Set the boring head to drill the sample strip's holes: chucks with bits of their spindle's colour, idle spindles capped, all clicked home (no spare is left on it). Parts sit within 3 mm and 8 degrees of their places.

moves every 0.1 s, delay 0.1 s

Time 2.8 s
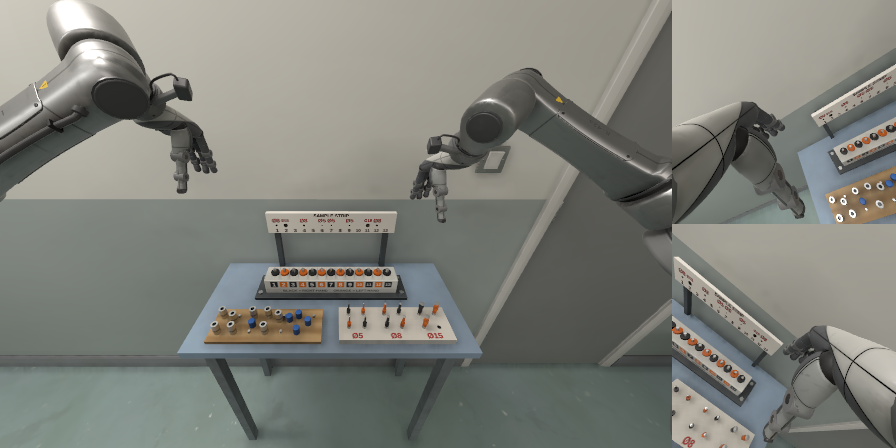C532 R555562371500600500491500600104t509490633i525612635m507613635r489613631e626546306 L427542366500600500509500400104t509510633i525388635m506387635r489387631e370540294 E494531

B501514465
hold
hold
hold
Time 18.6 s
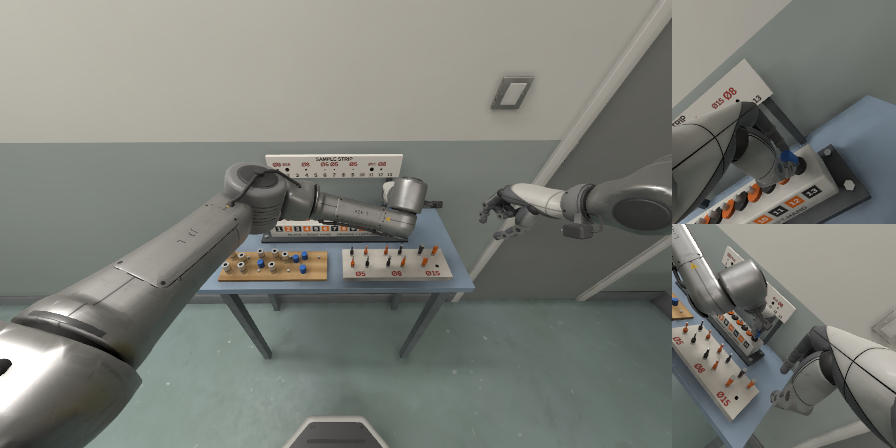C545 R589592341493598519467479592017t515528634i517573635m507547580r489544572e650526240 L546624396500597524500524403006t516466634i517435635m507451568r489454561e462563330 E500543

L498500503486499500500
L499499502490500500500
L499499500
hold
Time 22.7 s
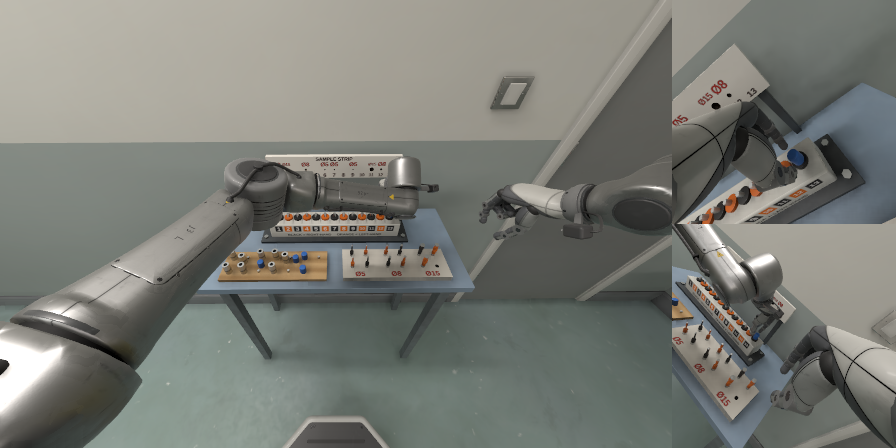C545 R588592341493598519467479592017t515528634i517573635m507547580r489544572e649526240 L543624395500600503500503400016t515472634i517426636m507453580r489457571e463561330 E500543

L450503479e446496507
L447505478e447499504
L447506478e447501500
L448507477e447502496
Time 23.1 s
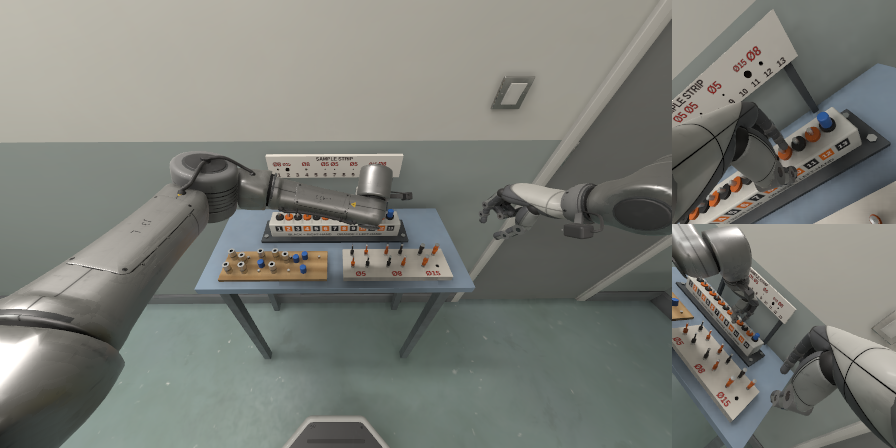C545 R589591341493598520467479592017t515528634i517573635m507547580r489544572e650526240 L524624387501600504500504400016t515472634i517426636m507453580r489457571e441559333 E500543

L448507477e448502493
L447507477e451501491
L447507478e451500488
L447507478e451499485
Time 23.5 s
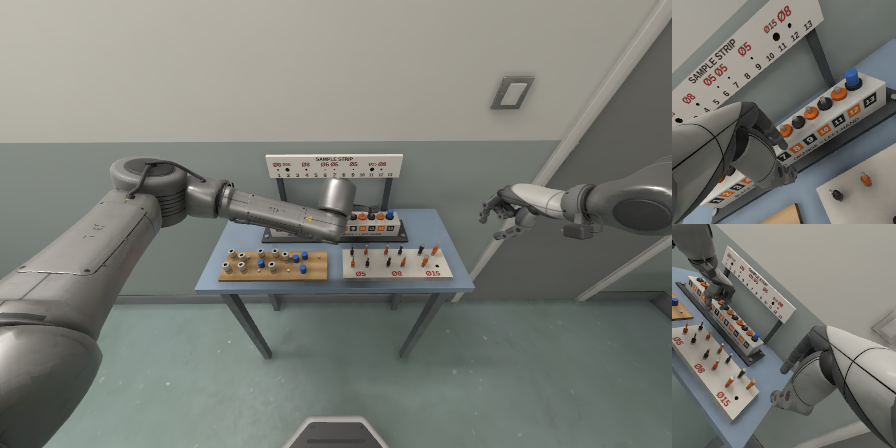C545 R589592341493598519467479592017t515528634i517573635m507547580r489544572e650526240 L502628378500600504500504400016t515472634i517426636m507453580r489457571e418560330 E500543

L447507477
L448506477
L448507478
L449507478e455496474
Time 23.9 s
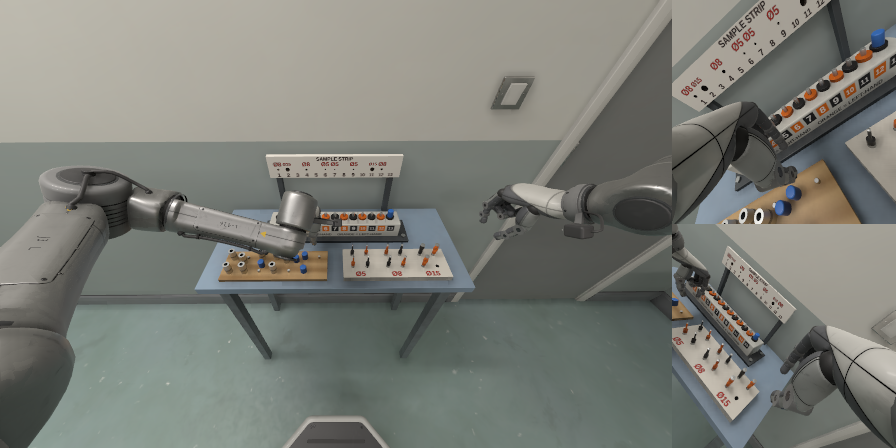C545 R589592341493598519467479592017t515528634i517573635m507547580r489544572e650526240 L481630370500600504500504400016t515472634i517426636m507453580r489457571e398560323 E500543

L453506480
L461505483
L473503488
L483502492
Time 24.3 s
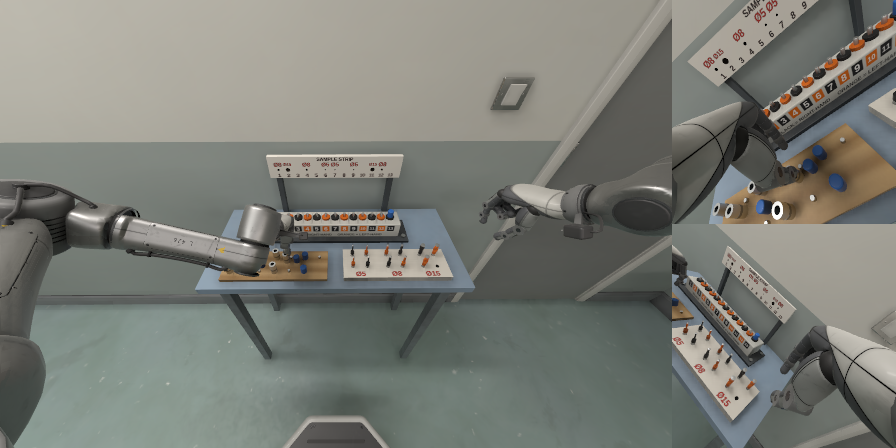C545 R589592341493598519467479592017t515528634i517573635m507547580r489544572e650526240 L463633362500600503500503400016t515472634i517426636m507453580r489457571e381559312 E500543

L492500496
L497500498
hold
hold
L499504499
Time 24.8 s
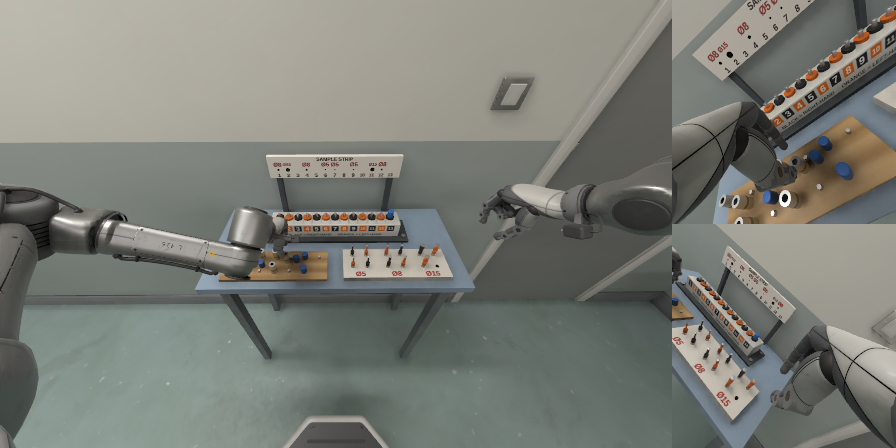C545 R589592341493598519467479592017t515528634i517573635m507547580r489544572e650527240 L460633361500600503500503400016t515472634i517426636m507453580r489457571e377559309 E500543

L499510499
L500515499e502510501
L500517499i500502500e502510501
L499514499501500500500t501496501i500505500e502507501
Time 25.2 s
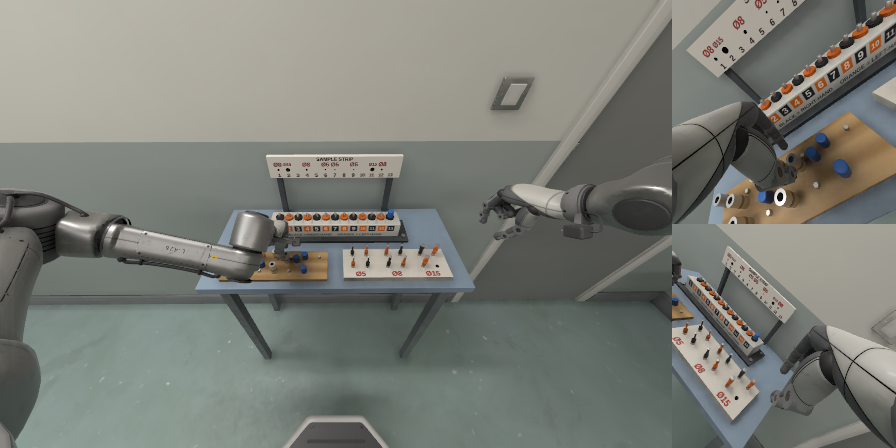C545 R589592341493598519467479592017t515528634i517573635m507547580r489544572e650526240 L460637361500600503500503400016t515472634i517426636m507453580r489457571e378561309 E500543

L499508499i500505500e501506500
Lt501496500i500506500
Lt501494500i500506500
Li500506500
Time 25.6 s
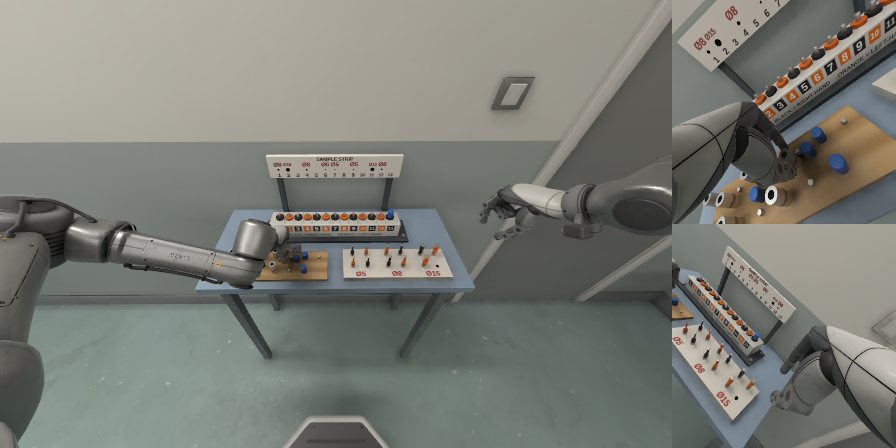C545 R589592341493598519467479592017t515528634i517573635m507547580r489544572e650526240 L460641361500600503500503400010t515468635i517431636m507453580r489457571e378564309 E500543

Lt501495500i500502500
Lt500497498i501505498
L499500499t501492497i502510497m500500497r500500498
Lt501489496i502513495r500500497
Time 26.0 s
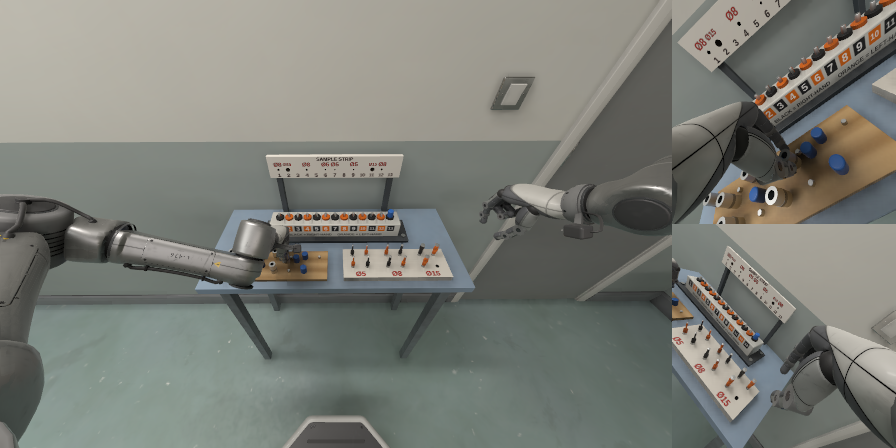C545 R589592341493598519467479592017t515528634i517573635m507547580r489544572e650526240 L460641361500600504500504400006t516466635i517434636m507453580r489457571e378564309 E500543

L500495499t501488497i502512496m500500496r500500497
L500487499t501488497m500500497r500500497
L503474501t501488497m500500497r500500497
L510461503t501488497m500500497r500500497
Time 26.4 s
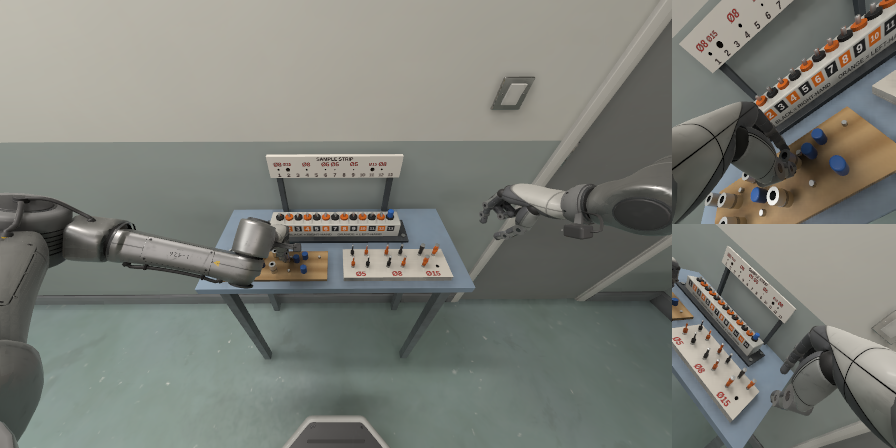C545 R589592341493598519467479592017t515528634i517573635m507547580r489544572e650526240 L460639361500600504500504400005t516466634i517436635m507453576r489457567e378563309 E500543

L522460508501500500500t501488497m500500497r500499497e517477516
L536469514503500500500t501488497m500500497r500499497e531484525
L546481518504500500500t501488497m500500497r500499497
L551489520504500500500t501488497m500500497
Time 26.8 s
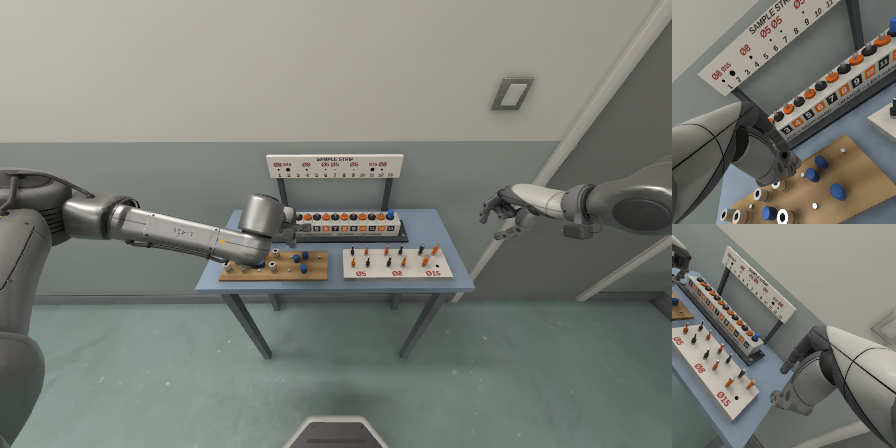C545 R589592341493598519467479592017t515528634i517573635m507547580r489544572e650527241 L469625365500600506500506400005t516466634i517436635m507452572r489456563e384555315 E500543

L551493521504500500500t501488497m500500497r500499498
L551494520505500500500t501488497m500499497e552506524
L551494520505500500500t501488496r500498499e550502520
L551494520505501500500e552504517
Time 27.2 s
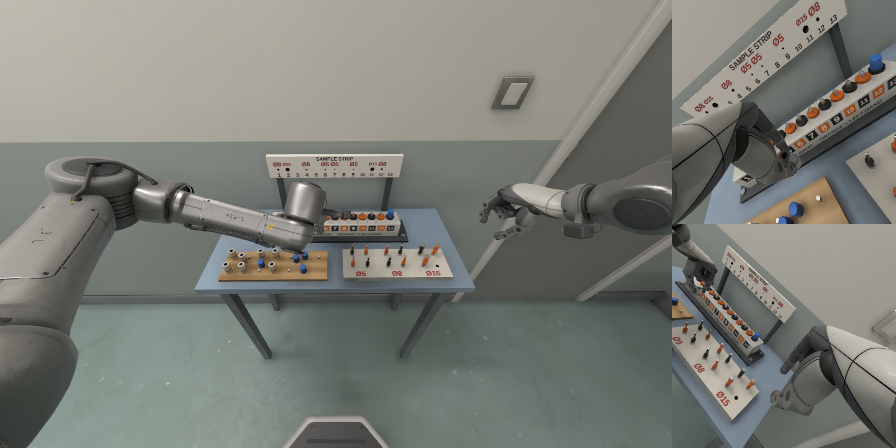C545 R589592341493598519467479592017t515528634i517573635m507547580r489544572e650526240 L491621374500599511500511401005t516466634i517436635m507452569r489455561e404557326 E500543

L551495520505500500500e553504514
L551495520505500499500e554504511
L551495520505500499500e552504507
L550494520505500499500
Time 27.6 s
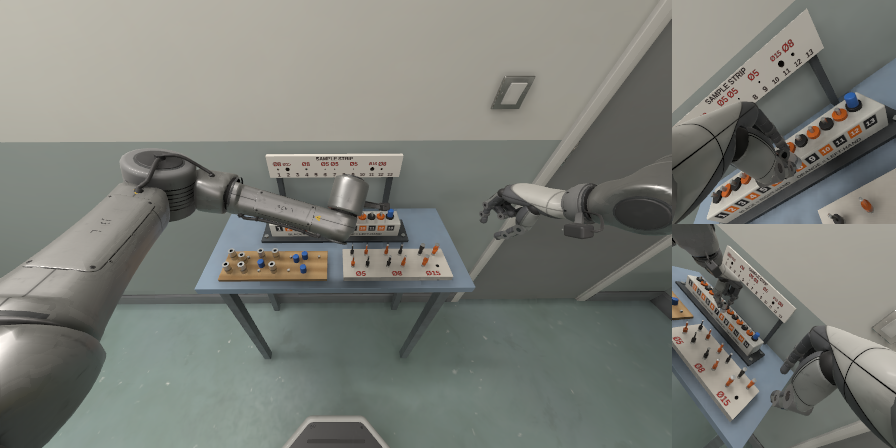C545 R589592341493598519467479592017t515528634i517573635m507547580r489544572e650526240 L513619383499599516500516401006t516466634i517436635m507451568r489453560e426557332 E500543

L547495519505500500500
L542497517504500500500
L531499513504501499500e535506497
L519502507e524504498
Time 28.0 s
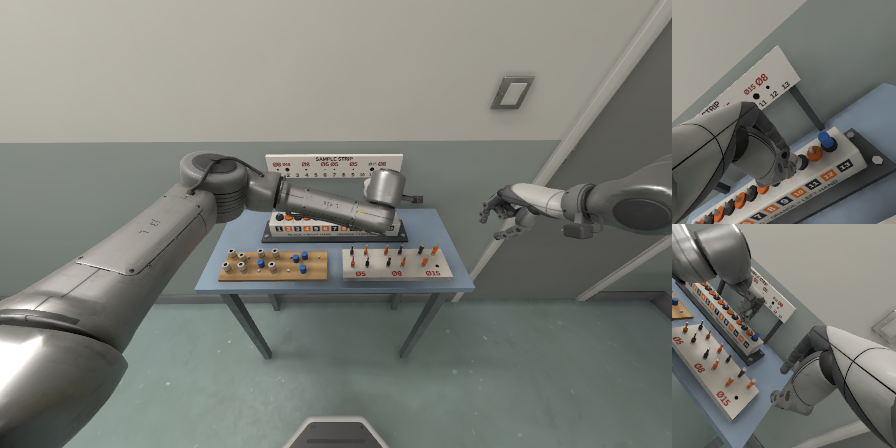C545 R589592341493598519467479592017t515528634i517573635m507547580r489544572e650526240 L533618391499598521500521402006t516466634i517436635m507451568r489453560e447559333 E500543

L508503503
hold
hold
L498499499501500500500
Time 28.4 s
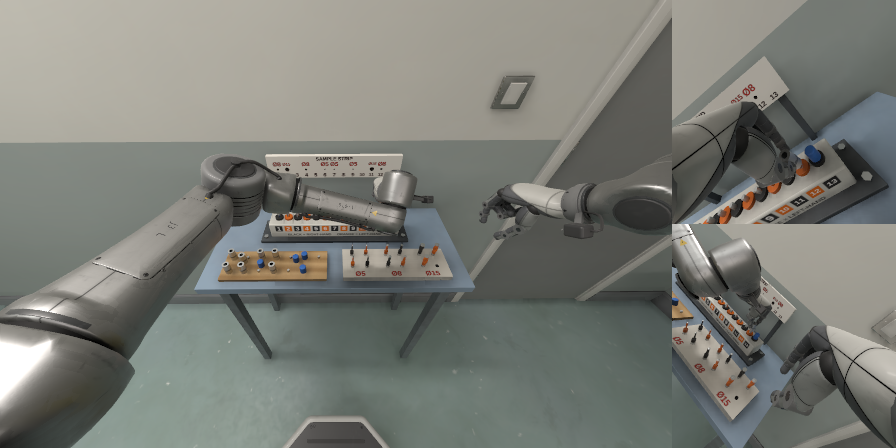C545 R589591341493598519467479592017t515528634i517573635m507547580r489544572e650526240 L538619394500597523500523403006t516466634i517436635m507451568r489453560e453560332 E500543

hold
L499499500
L499500501
L498501501
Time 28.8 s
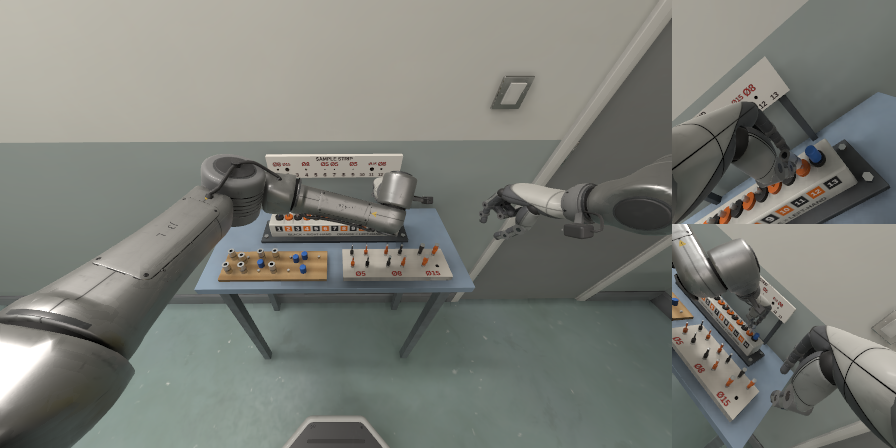C545 R589591341493598519467479592017t515528634i517573635m507547580r489544572e650526240 L538619394500597524500524403006t516466634i517436635m507451568r489453560e453560332 E500543

hold
L499500499
L499501499
L499502500
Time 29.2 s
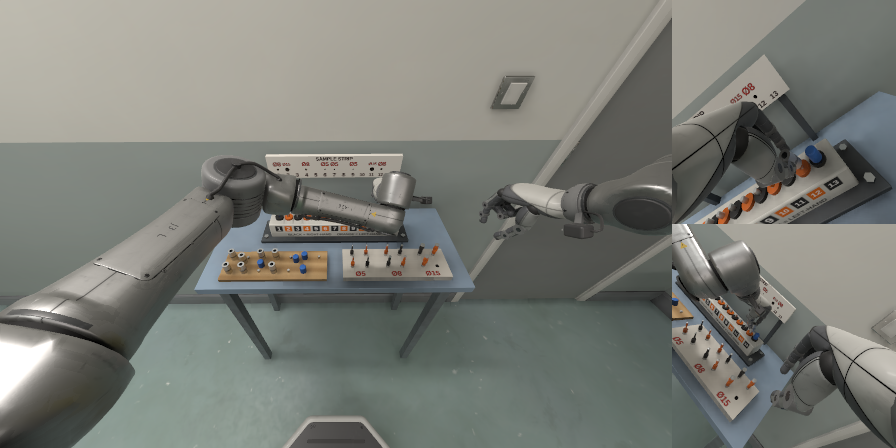C545 R589591341493598519467479592017t515528634i517573635m507547580r489544572e650526240 L538620395500597524500524403006t516466634i517436635m507451568r489453560e453561332 E500543

L499501501
L499500503497500500500
L499500505489499500500
L499499504487500500500
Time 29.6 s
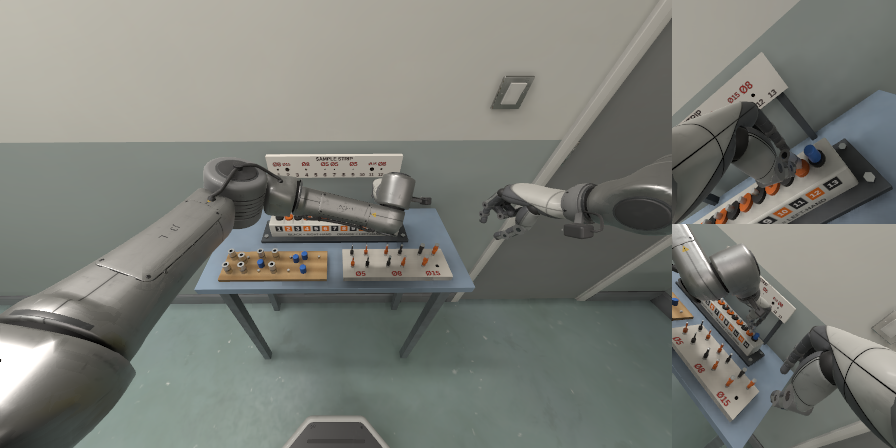C545 R589591341493598519467479592017t515528634i517573635m507547580r489544572e650526240 L538621395499597522500522403006t516466634i517436635m507451568r489453560e454561332 E500543

hold
hold
hold
hold
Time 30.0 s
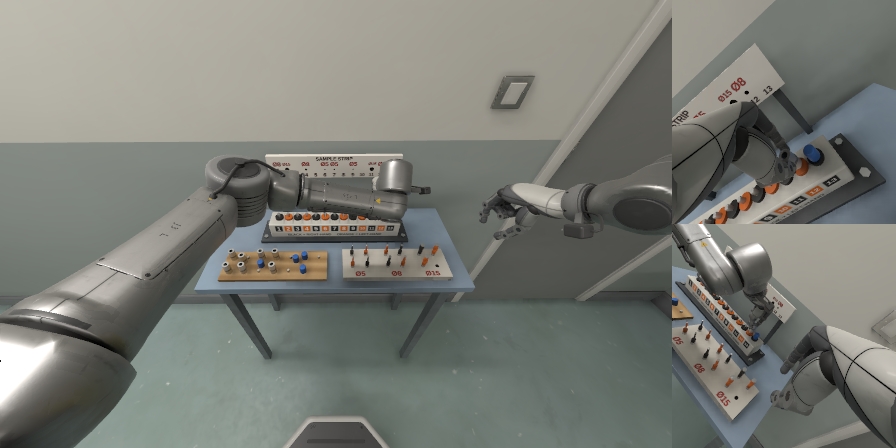C545 R589592341493598519467479592017t515528634i517573635m507547580r489544572e649526240 L538622396499599511500511401006t516466634i517436635m507451568r489453560e455560332 E500543

hold
L499504501496499500500t503482494i502516494m500500501
L499508502493499500500t503477492i503521492
L499509501494500499500t503477492
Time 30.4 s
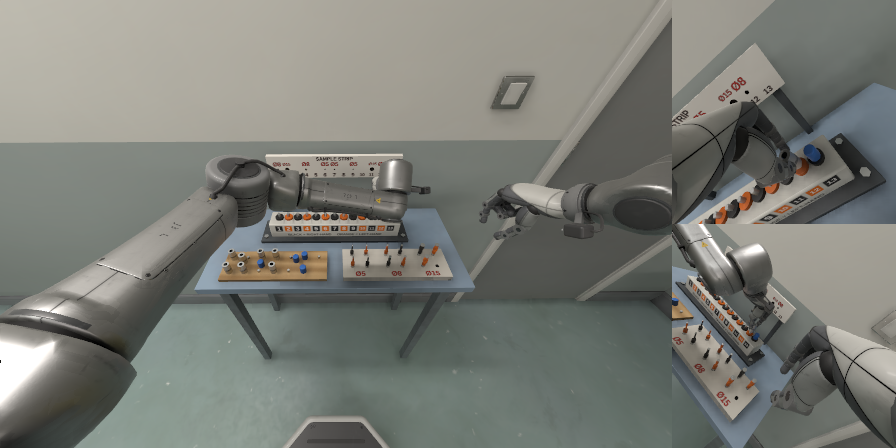C545 R589591341493598519467479592017t515528634i517573635m507547580r489544572e650526240 L538622397499600509500509400005t516465634i517436635m507451568r489453560e456560332 E500543

L499508499t503477492
L498508498500500500500t503478492m500500499
L499509499
L499509499
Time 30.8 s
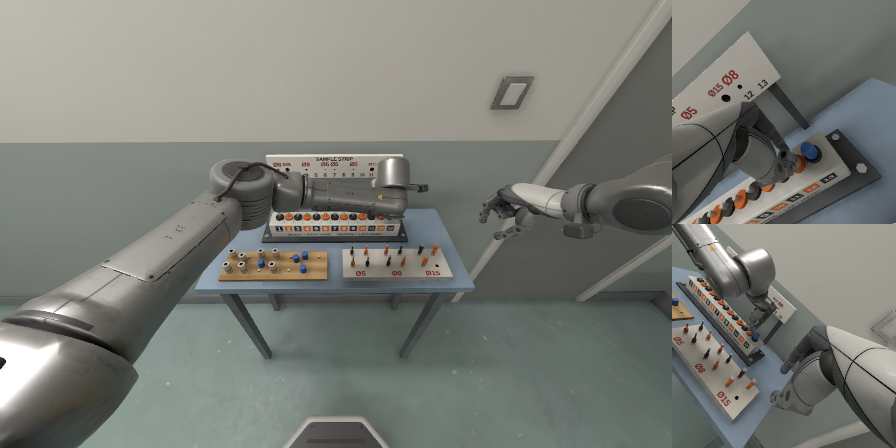C545 R589591341493598520467479592017t515528634i517573635m507547580r489544572e650526241 L538624397500600504500504400004t516464634i517436635m507451568r489453560e457562332 E500543

hold
L499504499e504498500
L499500499e503496500
L499497499t502479493i504523491
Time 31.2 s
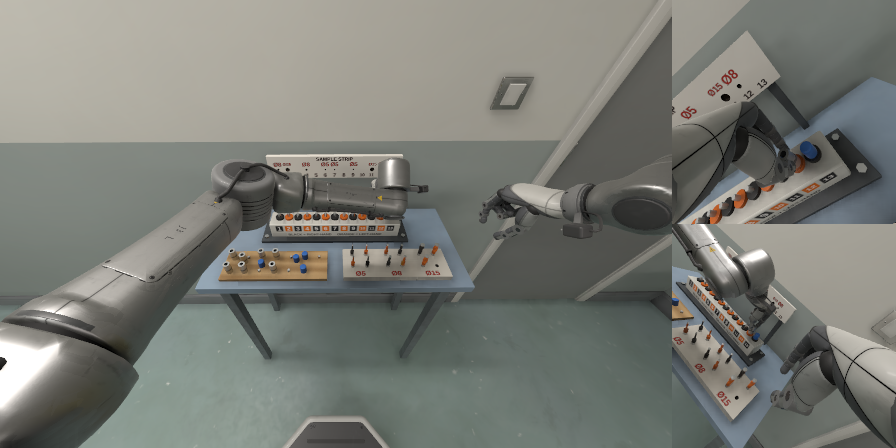C545 R589592342493598520467479592017t515528634i517573635m507547580r489544572e650527241 L539625397500600504500504400004t516464633i517436635m507451567r489453560e458561332 E500543

L499495499t502479493
L499495499t502478492i504522491
Lt502477492
Lt502477492
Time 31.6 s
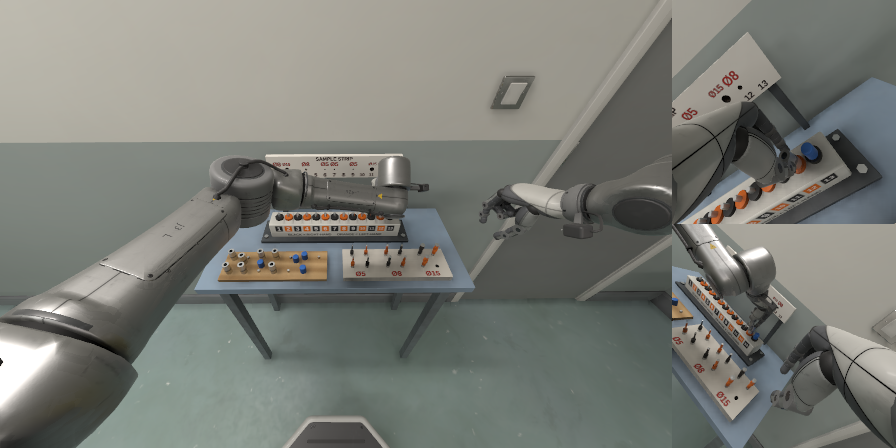C545 R589592341493598519467479592017t515528634i517573635m507547580r489544572e650526240 L538624397499600503500503400005t516465634i517436635m507452567r489453560e457560331 E500543

Lt502477492
Lt502483494i503516494
Lt501494498i501506498
Lt500501500i500499500
hold
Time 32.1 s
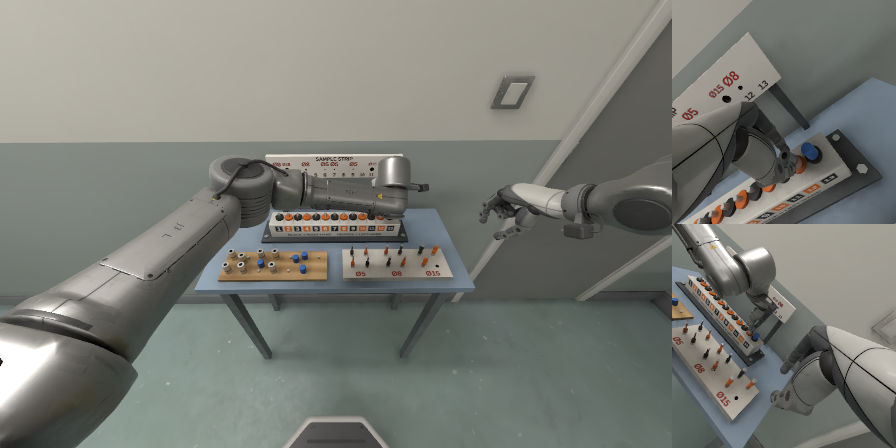C545 R589592341493598519467479592017t515528634i517573635m507547580r489544572e650526240 L538624397500600504500504400006t516466634i517436635m507452567r489453560e457560331 E500543

hold
Lt500500499i500499500
Lt500503500i500498500
Lt499507500i499492500m500501503r500501503
Lm500501504r500501506
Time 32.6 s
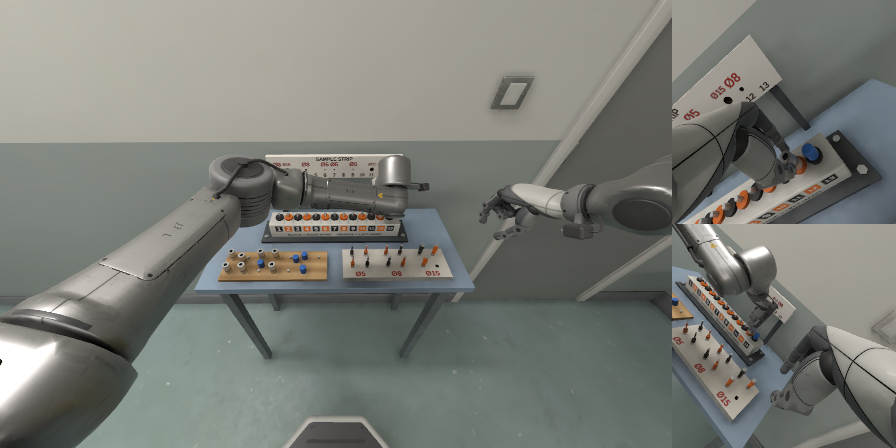C545 R589592341493598519467479592017t515528634i517573635m507547580r489544572e650526240 L538623397500600504500504400009t516468634i517433636m507452567r489453560e457560331 E500543

Lt499503500m499501508r500501506
Lm499500505r500501506
Lr500502505
L498499498m500500502
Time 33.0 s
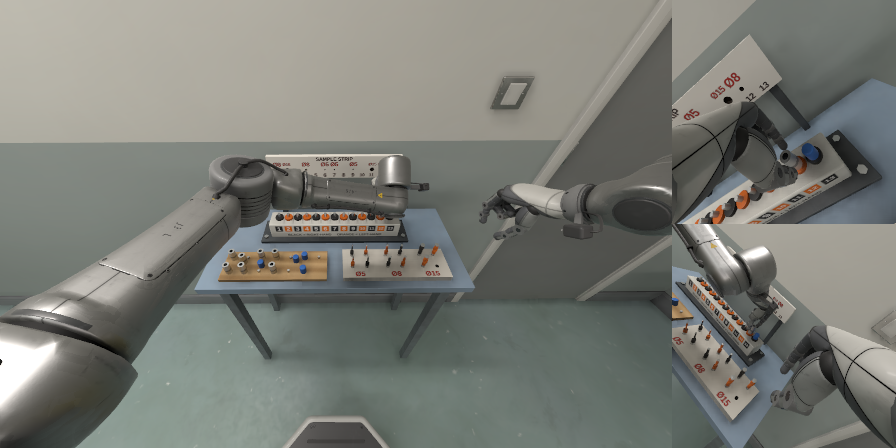C545 R589592341493598519467479592017t515528634i517573635m507547580r489544572e650526240 L538623397500600504500504400018t515473634i516426636m507453574r489455567e457560331 E500543

L493495496m500500502r500501502
L485493492500501500500m500500502
L471496485500502500500m500500502
L458502478500503500500m500500502
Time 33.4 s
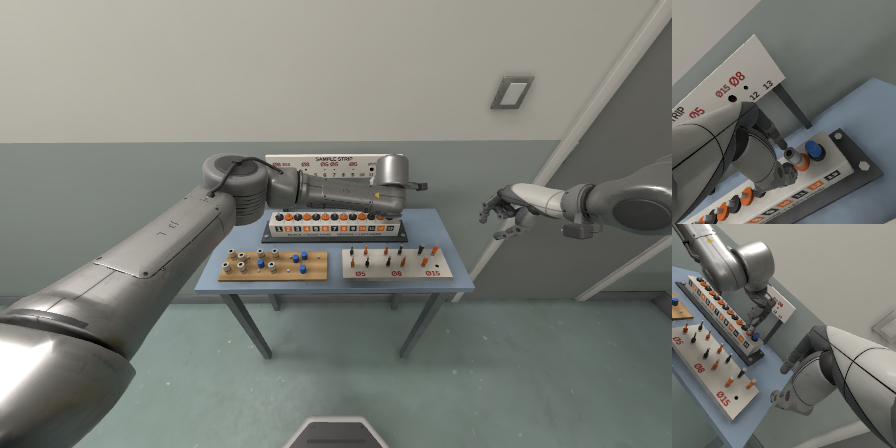C545 R589592341493598519467479592017t515528634i517573635m507547580r489544572e649526240 L536622395499600504500504400018t515473634i516425636m507453576r489456571e453559332 E500543

L450506474499503500500m500500502e443500500
L448507472499503500500m500500502e444500497
L448506472499503500500m500500502e446500494
L449506472e446501490
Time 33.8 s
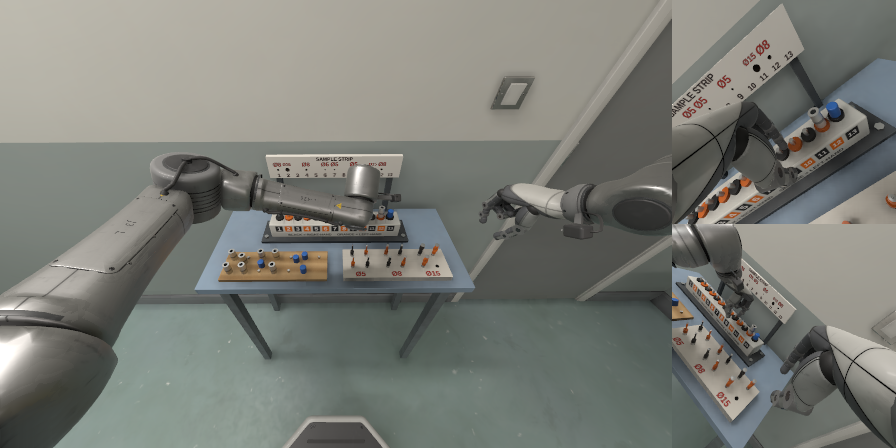C545 R589592341493598519467479592017t515528634i517573635m507547580r489544572e650526240 L520624387500600505496505400018t515473634i516425636m507454578r489456571e430559332 E500543

L448507473499502500500m500499501e447499487
L448507472499503500500
L448507472499503501500
L448507472498503501500
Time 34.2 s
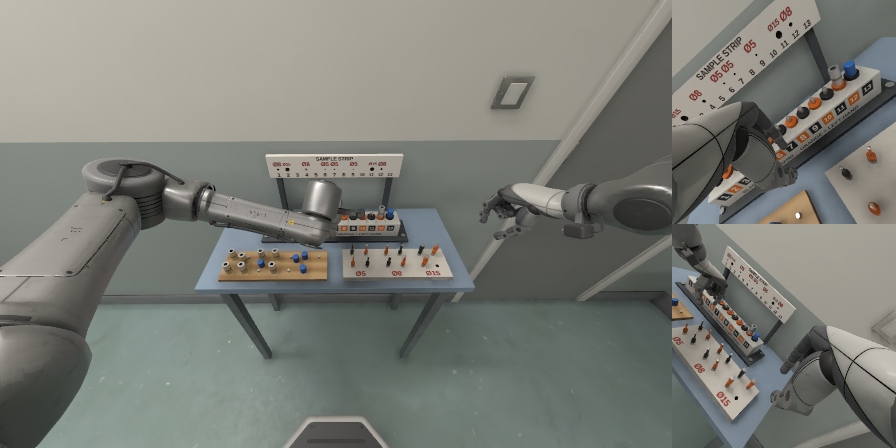C545 R589592341493598520467479592017t515528634i517573635m507547580r489544572e650526240 L496626375501600505492505400018t515473634i516425636m507453580r489456571e407559327 E500543

L448507473498503500500e451498474
L448507473499503500500e451497470
L448507472500503500500e453495467
L449507473499503500500
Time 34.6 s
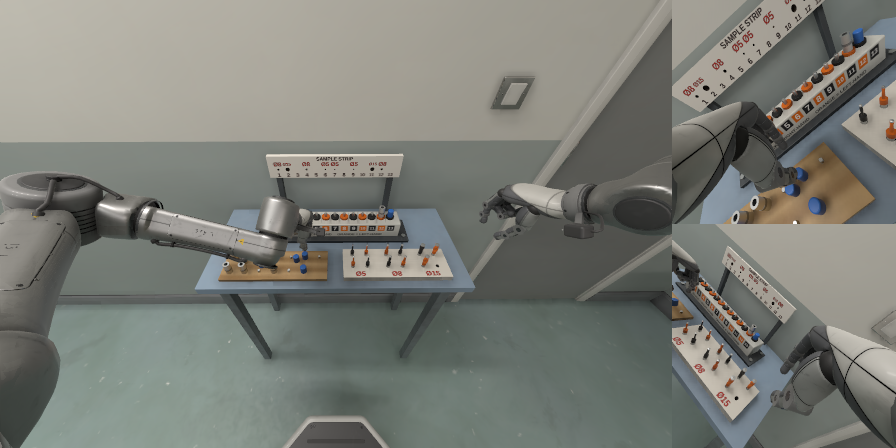C545 R589592341493598519467479592017t515528634i517573635m507547580r489544572e650526240 L475630363501600504487504401018t515473634i516425636m507453580r489456571e386559316 E500543

L454506475499503500500
L461505479
L472504485499501500500
L483502491
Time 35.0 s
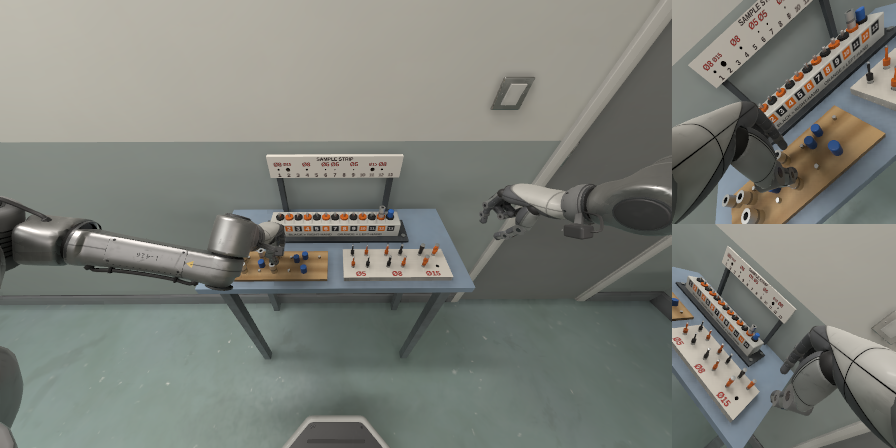C545 R589592341493598519467479592017t515528634i517573635m507547580r489544572e650526240 L456632354501600504484504401018t515473634i516425636m507453580r489456571e369558301 E500543

L492501495
hold
hold
hold
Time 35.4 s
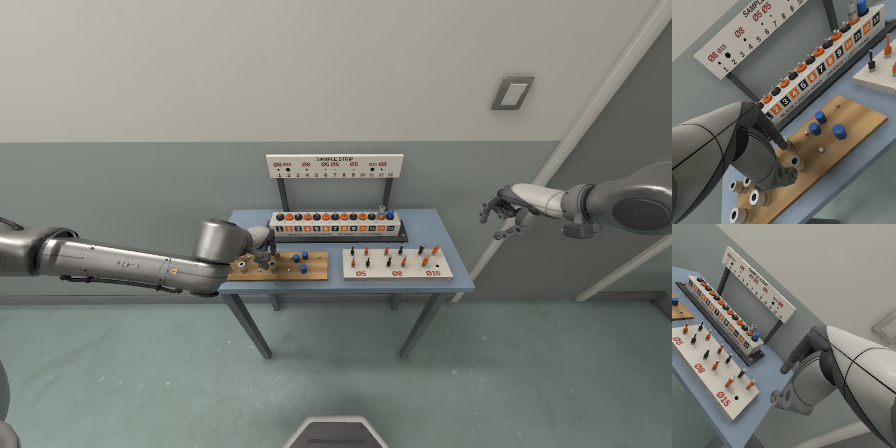C545 R589592341493598519467479592017t515528634i517573635m507547580r489544572e650527240 L451633351501600503483503401018t515473634i516425636m507453580r489456571e365557297 E500543

L500504499
L500510499500501500500
L500515499
L500516499t500499500i500503500e504510503
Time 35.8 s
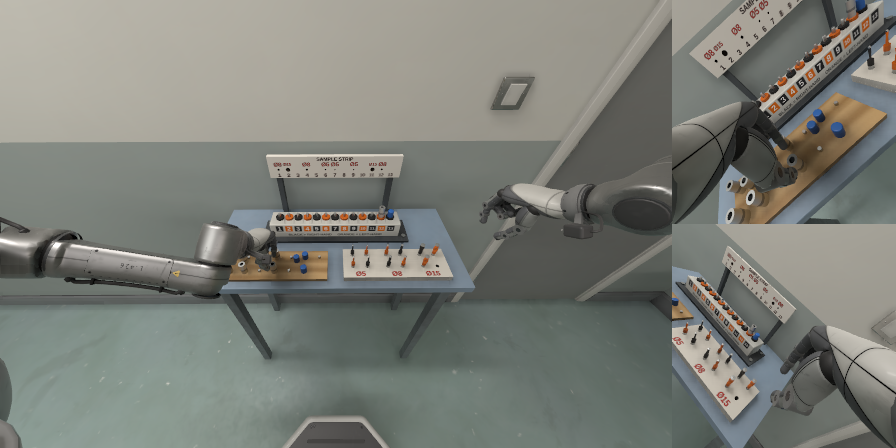C545 R589592341493598519467479592017t515528634i517573635m507547580r489544572e650527240 L451636351501600503482503402018t515473634i516425636m507453580r489456571e366558297 E500543

L499513499t501496500i501506499e504507503
L499508499i501506499
Lt500496500i500505500
Lt501497500
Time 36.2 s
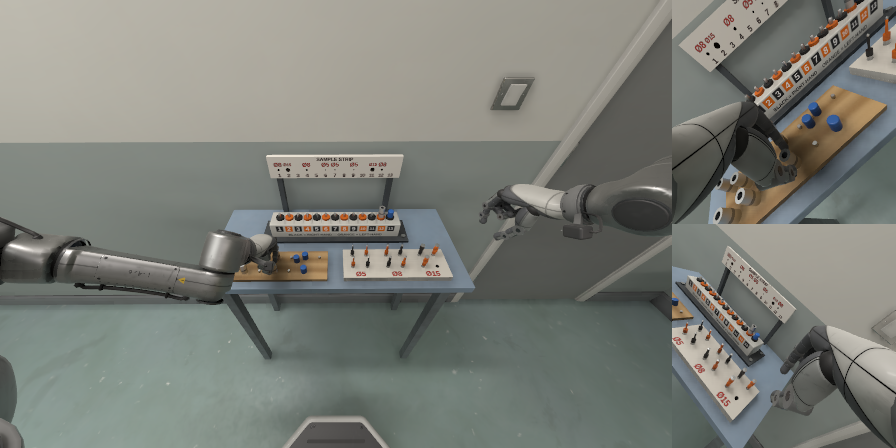C545 R589592341493598519467479592017t515528634i517573635m507547580r489544572e650527240 L451641351501600503482503402012t515470634i517431635m507453580r489456571e366562298 E500543

Lt501497500i500503500
Lt501497500i501505500
L499500499t501497500i500501500
Lt500501500i500501500
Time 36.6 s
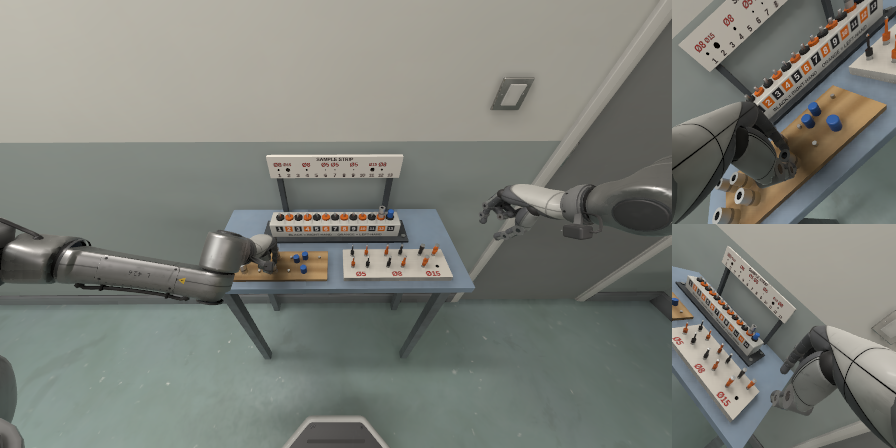C545 R589592341493598519467479592017t515528634i517573635m507547580r489544572e650527240 L452641351501600503482503402007t516467634i517434636m507453580r489456571e366562298 E500543

Lt500497499i500505498
Lt500492498i501510497m500500497r500500497
Lt501489497i502512496
L500495499t501490497m500500496r500500497
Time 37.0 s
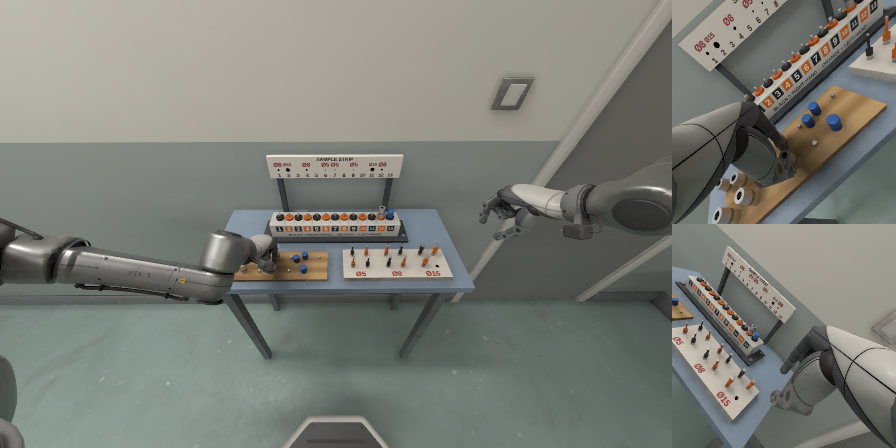C545 R589592341493598519467479592017t515528634i517573635m507547580r489544572e650527240 L451641351501600503482503402006t516466634i517435635m507453578r489456569e366562298 E500543

L500487499t501490497m500500497r500500497
L508479504501499500500t500490497m500500497r500500497
L522475512502498500500t500490497m500500497r500500497
L536477519503498500500t500490497m500500497r500499497e530497532
